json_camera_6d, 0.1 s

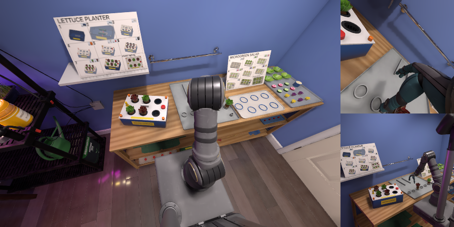R 152 -85 811, -1 58 82, -15 -81 57, 76, tips 13 -5 104, 20 83 106, 6 83 105. Base. Head -13 55. Camera 1516, 0 -58 -82
{"arm": {"position": [0.152, -0.085, 0.811], "rotation": [-0.988, 0.117, -0.101, -0.154, -0.807, 0.570], "gripper": 0.076, "thumb": [0.013, -0.005, 0.104], "index": [0.020, 0.083, 0.106], "middle": [0.006, 0.083, 0.105]}, "base": [0.000, 0.000, 0.000], "head": [-0.231, 0.956]}

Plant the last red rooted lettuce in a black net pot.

{"arm": {"position": [0.213, -0.090, 0.822], "rotation": [-1.000, 0.011, -0.025, -0.024, -0.817, 0.576], "gripper": 0.076, "thumb": [0.013, -0.005, 0.104], "index": [0.020, 0.083, 0.106], "middle": [0.006, 0.084, 0.105]}, "base": [0.000, 0.000, 0.000], "head": [-0.231, 0.956]}
